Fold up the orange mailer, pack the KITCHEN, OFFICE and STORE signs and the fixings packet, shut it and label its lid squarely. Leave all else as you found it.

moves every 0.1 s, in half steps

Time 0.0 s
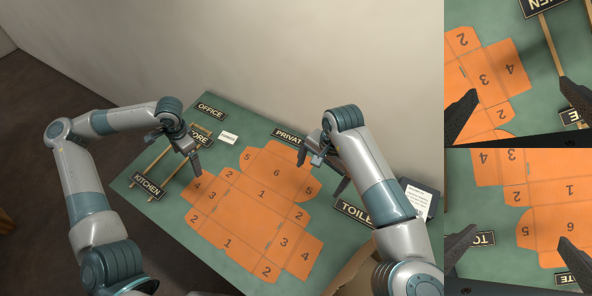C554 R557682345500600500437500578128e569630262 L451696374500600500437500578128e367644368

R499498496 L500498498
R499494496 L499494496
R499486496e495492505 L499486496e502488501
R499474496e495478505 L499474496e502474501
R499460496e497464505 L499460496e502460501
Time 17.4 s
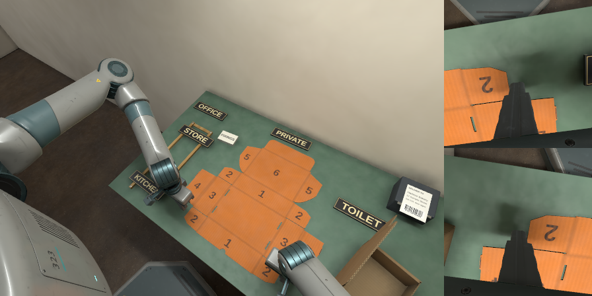C554 R528728282499600500419499559000e551613215 L443728345500600500419500559000e402624409

R497498500 L497498500
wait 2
R497516500500500497500 L497516500
R497534500 L499534501
R497542500 L497544500499500501500
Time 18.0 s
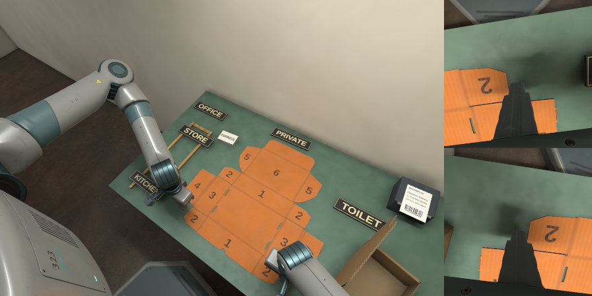C554 R528730282500600500419500559000e550614216 L442730345500600500419500559000e402625409

R497536500 L499540501
R497522500
L497512500
hold
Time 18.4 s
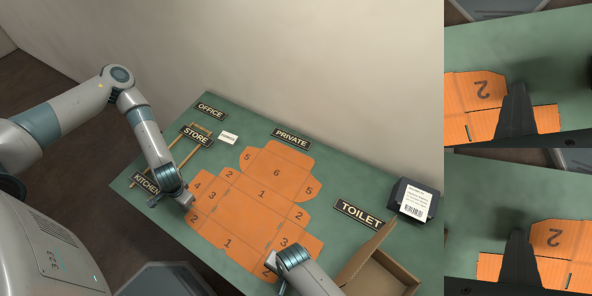C554 R528734282501600500419500559000e550617217 L443734345500600500419500559000e402628408

hold
R492504503 L503504497
R486502506 L507500493
R483500509 L511500491
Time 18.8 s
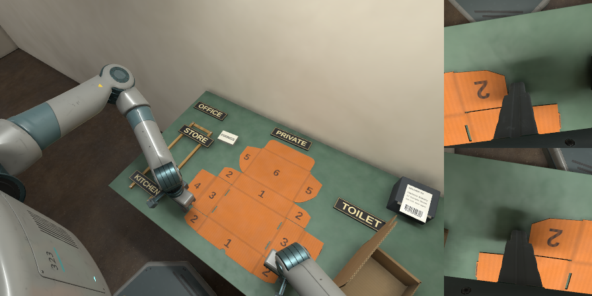C554 R528734282501600499419501559000e550617218 L443734345499600500419499559000e402628408

R481500512 L514500488
R483500509
L505498494
R490490505 L503490494
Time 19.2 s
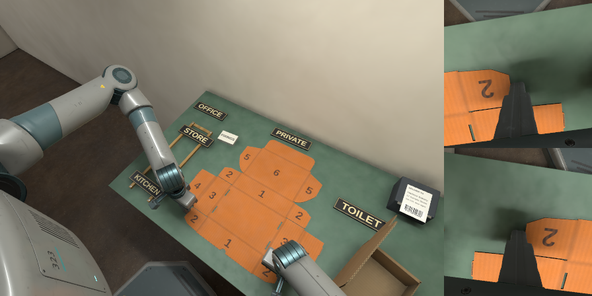C554 R527734283501600499419502559000e550617219 L444734344499600500419499559000e404629407

R487478505 L504478496e506482503
R488466508 L507464493e507474504
R485456508 L511456491e510468504
R481452512 L514452488e511468502
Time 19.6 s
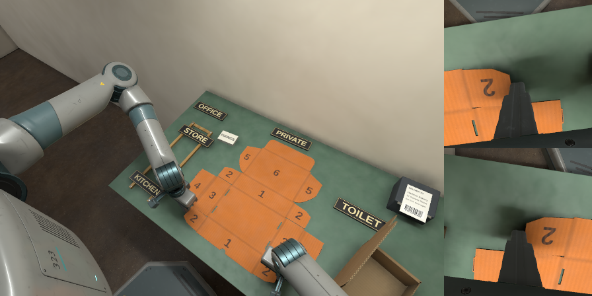C554 R526730284501600499419502559000e551615219 L444730343498600501419498559000e405626408

R481456512 L514456488e509474502
R494478503 L500478497e495486506
R511504491 L485506508e478504509
R515534487 L479534514e475520507
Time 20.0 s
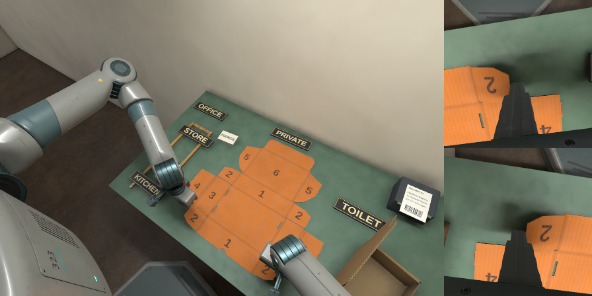C554 R526726284501600500419501559000e551613218 L445726343499600500419499559000e405623408

R511550488 L482550511e479532502
R500542497 L493544502e494530495
R490524505 L504526496e504520493
R485494511 Le507508495
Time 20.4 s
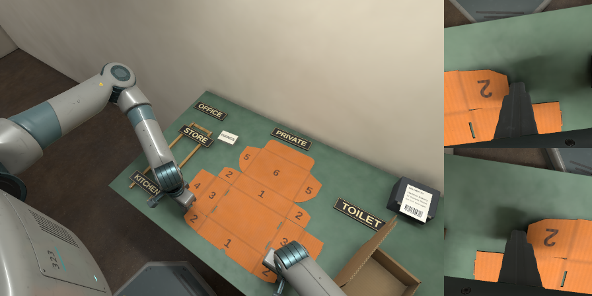C554 R527733283500600500419500559000e550616218 L444733344499600500419499559000e403627408

R481472512
R471452520e505478515
R460442526e505472524 L501498496
R448446536
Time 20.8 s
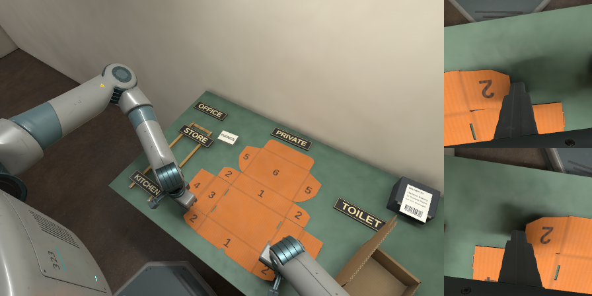C554 R524727285501600499419502559000e551614220 L444733344498600501419498559000e404628408

R434460545503500503500
R420482554509500511500
R408504562515500519500
R408530562517500523500
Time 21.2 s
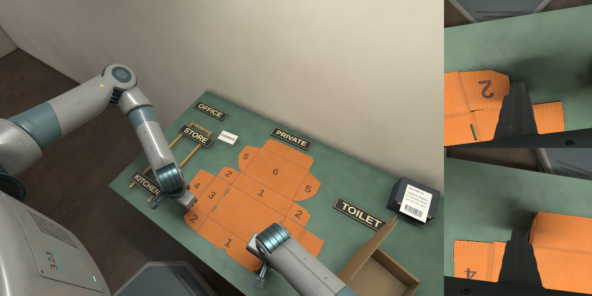C554 R514723292498600502419497559000e551614226 L444733343499600500419499559000e404628407

R419534556515500522500e494542533
R437544542514500518500e493544529
R457552529e492544523 L499496499
R477544514506500505500e495532512 L504484496
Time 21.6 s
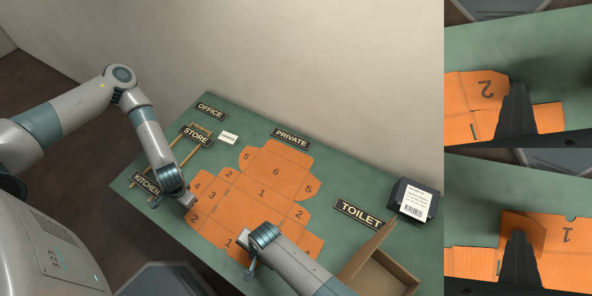C554 R504729300488599509420485558000e550621231 L444733344499600500419499559000e404628407

R489528506 L511468491
L522452482
R497508500501500501500 L533444473
L547448464
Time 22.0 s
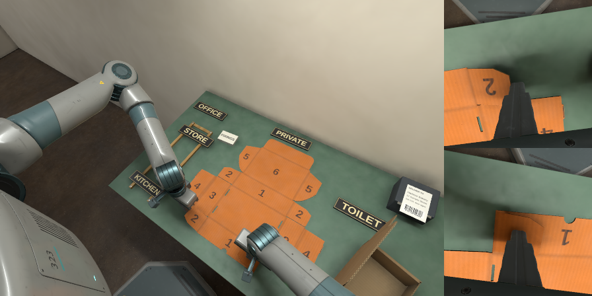C554 R503732301487599510420484558000e550622232 L446727342499600501419499559000e407624407

L562460453498500496500e556484475
L575482444491500489500e548498474
L586504435485502481500
L586528435482502478500
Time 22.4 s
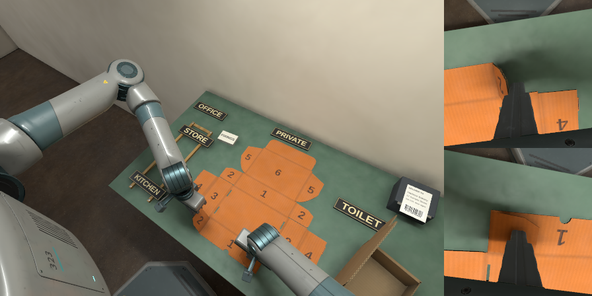C554 R503732301487599510420483558000e550622232 L457722335502600498419503558000e415623403

R496510499 L577534443485502478500
L558546458486500482500
L537554471491500486500
L518546486
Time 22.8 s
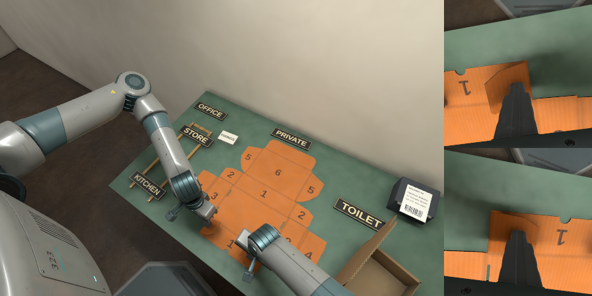C554 R503732301486599510420483558000e550622232 L467729327512599491420515558000e416631399

R500504497 L505530494
R511472488497500497500
R529440475495500493500 L494498503e501494501
R555422458491500486500 L481466512503500503500e498470511
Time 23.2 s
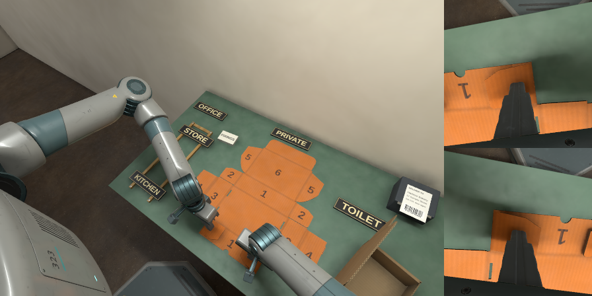C554 R504729300487599509420484558000e550620230 L468732326514598489420518558000e416634399

R573428453488500481500 L464434524506500508500e494440524
R586452481485500481500 L442418539509500514500e490422529
R592474522488500484500 L430428555514500518500
R599490555491500489500e501476555 L451454580514500518500
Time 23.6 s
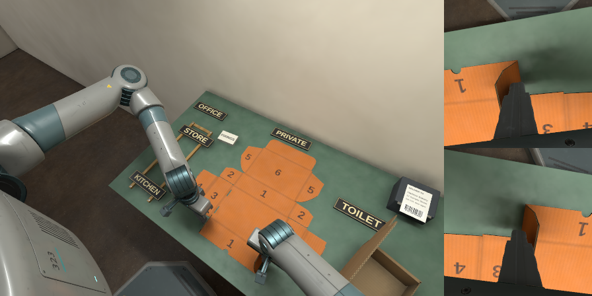C554 R517720296497600503419495558000e551612227 L461722331509599494420511559000e414624403

R602500569494500492500 L486478601511500515500
R605506575 L518494614508500512500
R608510575 L529502619
R609512570 L532506625503500506500e468476520
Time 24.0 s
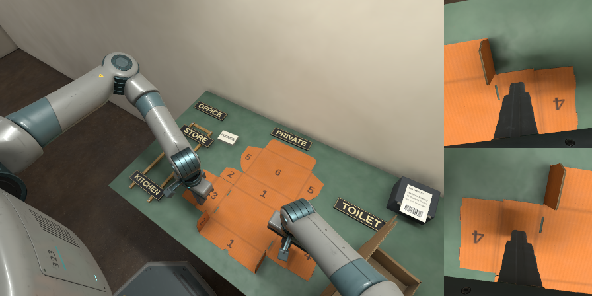C554 R534721307499600500419500559000e551610235 L461720348501600499419502559000e410617407

R608512569 L530510628e465480520
R603514568 L530514630
R598516568e487522570 L528516629
R581522566 L528518623
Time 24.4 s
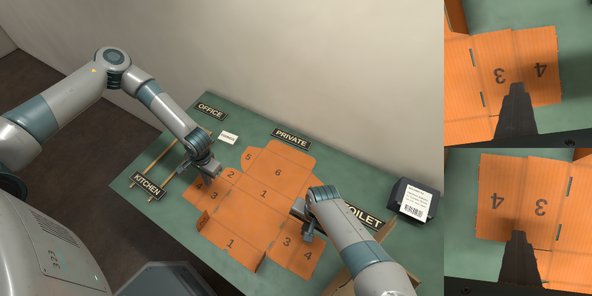C554 R551723318499600500419499559000e550613244 L467722368499600499419500559000e404614410

R564526561 L529518616
R537520542 L531524599
R519512523 L533526579
L526522551
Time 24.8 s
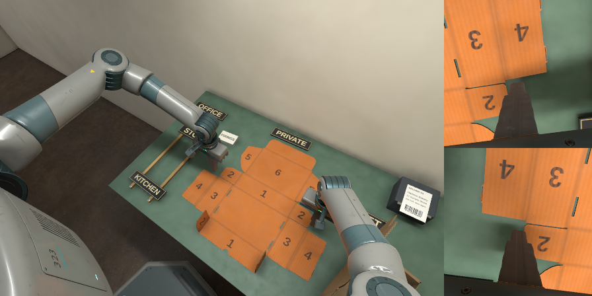C554 R560727326499600500419500559000e548617252 L472726385499600499419500559000e402617411

hold
hold
hold
hold
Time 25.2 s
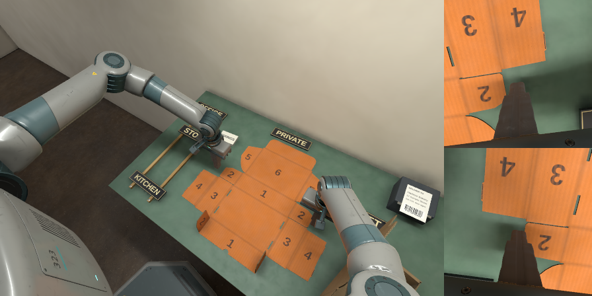C554 R560727326500600500419500559000e548617252 L474728389500600499419500559000e403618410

L497498500
hold
R506498500 L501498496500498500500
R511500500499498499500 L507500493e518498492
R511514500 L507514493e521510489
R506528500 L504530496
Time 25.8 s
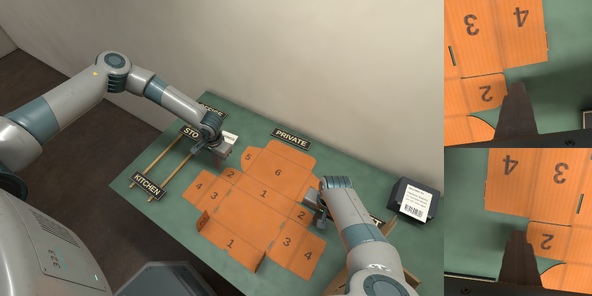C554 R562728326500600500419500558000e548618253 L475728388500600499419500558000e404618409

R500536500 L500538497
R497532503 L500534497
R492522503 L504522496
R489510506 L508512491
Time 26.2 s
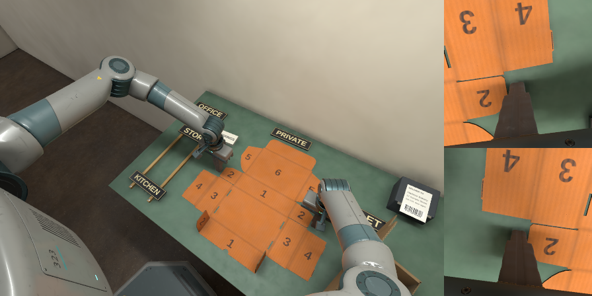C554 R562734327500600500418501558000e547621255 L476734388499600499419500558000e405622408

R486502506 L512502490
R485500508 L512502490501500499500
hold
R493496505 L505500494
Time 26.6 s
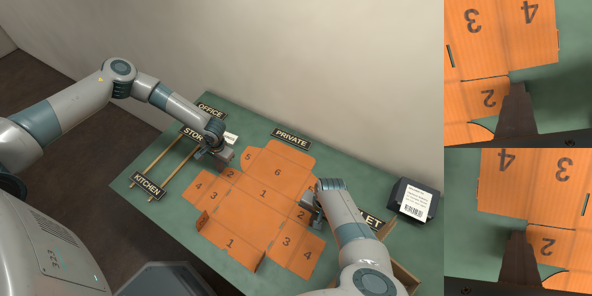C554 R560734327501600499418501558000e546622256 L477734387499600500418499558000e407622407

R492488503501500501500 L507490493
R492478503 L507480493499500499500
R490464505 L510466493
R485456508e503474503 L511454488
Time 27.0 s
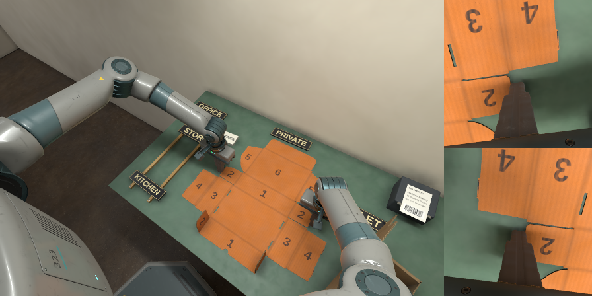C554 R560732327501600499419501558000e547620255 L477732387499600500418499558000e407621407

R481452512 L514450485
R481456512 L514456485
R494478503 L500478497
R509504490 L485504508
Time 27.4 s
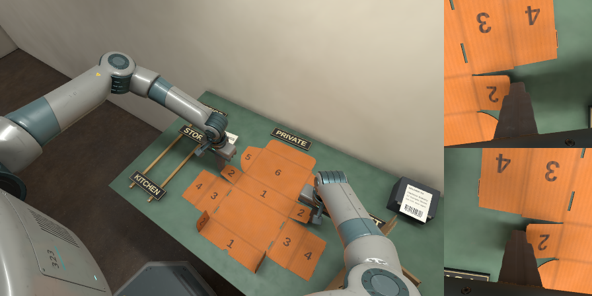C554 R559725328501600500419501558000e547616255 L479726386499600500418499558000e408617408

R515536487 L481534512e490520502
R512550490 L483550509
R500542497 L493544502
R492522503 L504526496
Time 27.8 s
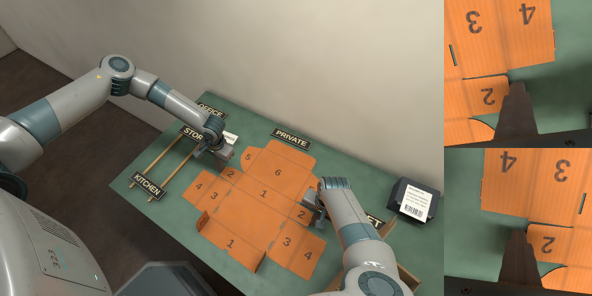C554 R561732327500600500418500558000e547620255 L476732387500600499418500558000e406621408

R485494508 L505510494
R481470512
R470450518e502472513
R460442526e501464517
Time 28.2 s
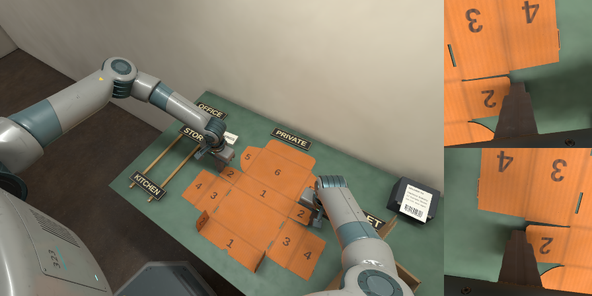C554 R559729328501600500418501558000e547619255 L477734387499600500418499558000e407622407

R446448535
R433460544
R419482553507500510500
R408506559514500518500
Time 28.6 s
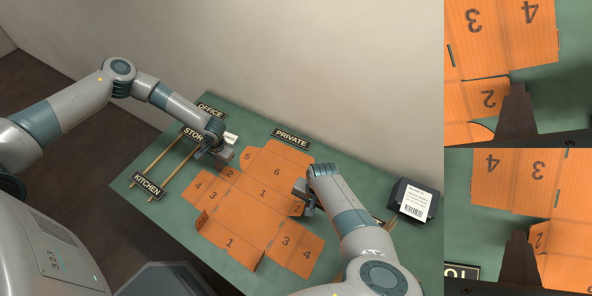C554 R552721334501600500418501558000e547613258 L477733387499600500418499558000e407622407

R409530561517500523500
R420532554517500523500e485544525
R437544540514500518500
R457552526509500511500 L500494497
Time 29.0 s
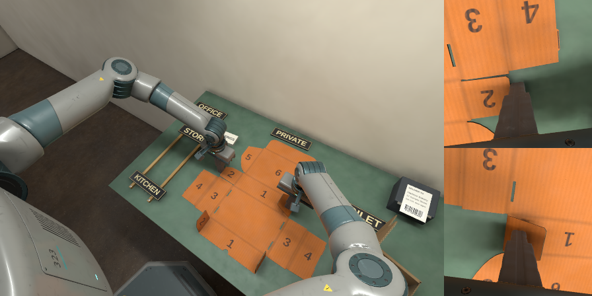C554 R539727343489599508419486557000e545620262 L477734387499600500418500558000e407622407

R477544514 L503482494
R489528506503500503500 L511468491
L522450482
L534444474
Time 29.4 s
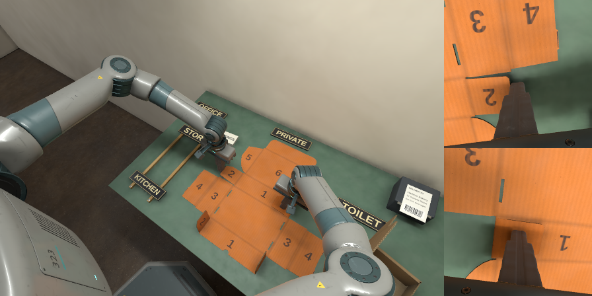C554 R536732345487599510420483557000e544624263 L478730386499600500418499558000e408620407

L548448463e540476483
L562462453e551484474
R494508500 L575482444494500489500e547506473
L582502437486500482500e537528474
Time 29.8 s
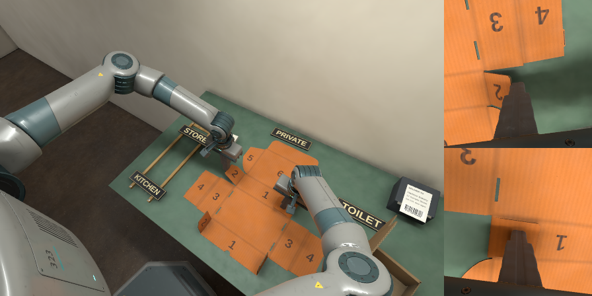C554 R537732344487599510419484557000e544624263 L485721381500600500419500558000e414616405

L589528433483500477500e530546473
L578538444485498478500
L559546459489498482500
L537554471492500488500
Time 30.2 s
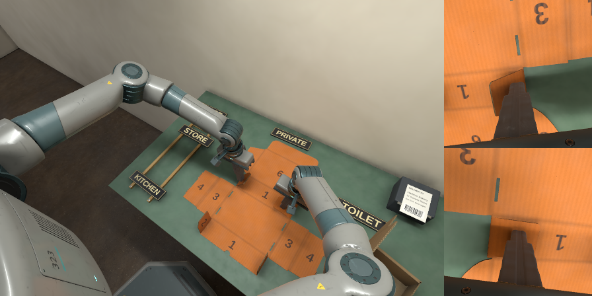C554 R536732345486599510420483557000e544624263 L499727371511599492419513557000e419623400

L518546486
R500502497 L507530493
R511472488497500497500
R529438475495500493500 L497500500
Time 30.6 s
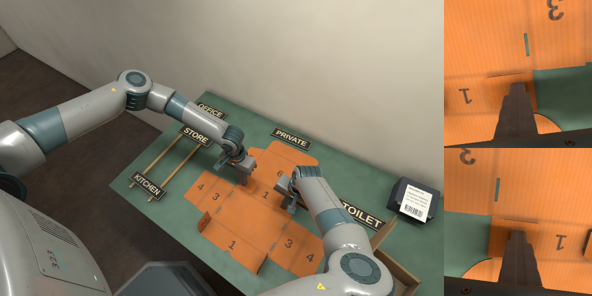C554 R536731344486599510419483557000e544624263 L501732369513599490420517557000e419628399

R555420458491500486500 L483468509501500501500
R568420446488496481510e519434477 L466434523505500507500e483448525
R542422446489472482507e516434477 L441418541510500512500e476430532
R501418452494444486515e515438475 L421426544514502518500e476430529
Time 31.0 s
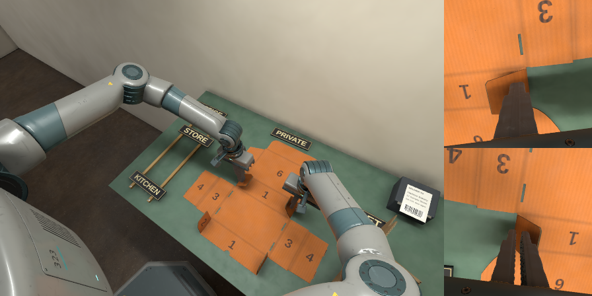C554 R545720337495600505417493555004e547614258 L498725372511599492419514558000e417622402

R449434464497418492500e509454484 L408452511511520515500e470446527
R414458475498404496540e503470497 L402472467507540510500
R393484483498398496523e496486516 L404486431506554505500
R386498491498398496525e491496530 L404492415503562503500
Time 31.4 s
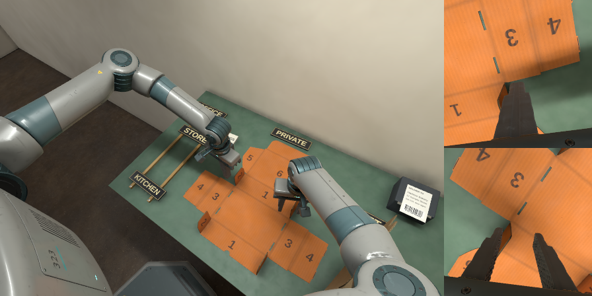C554 R535711333497600502401497510049e548607255 L483719371504600497429505570000e412614406

R385510495500400497500e486504544 L408494405503564503500
R390522499500402497516e484508550 L411496402501566501500
R402540503500406497500 L415496398501568501500
R413556509500410497515 L419498393501568501500
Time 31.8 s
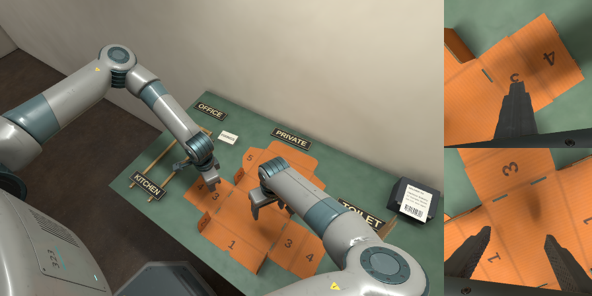C554 R518714333499600500410499456085e546607262 L469719356503600497459504591000e411611407

R424574515500414497500 L423500389501568501500
R436580517500420497500 L424502387501568501500
R455562513501442499500 L427502387501568501500
L429500388501570501500e561506461
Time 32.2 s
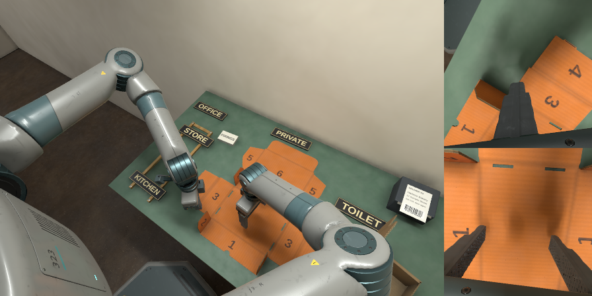C554 R508726335500600500438500422100e542615271 L457719338502600498495502600000e416613404

L440502396501570501500
R496502499500496500500 L459504406501572501500
L494512424501578501500
L523516442503578500500
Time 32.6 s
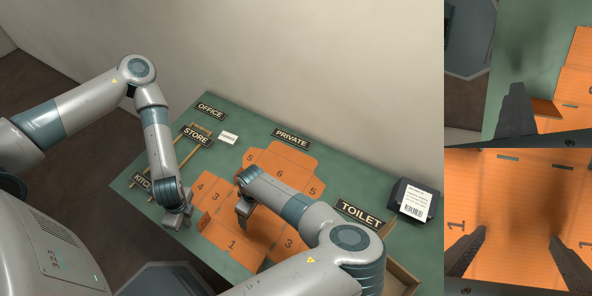C554 R506728335500600500442500418100e541616272 L450720323500600499535501594000e427614396

L530514465503558500500
L520506481501534501500
hold
L500498497500504500500
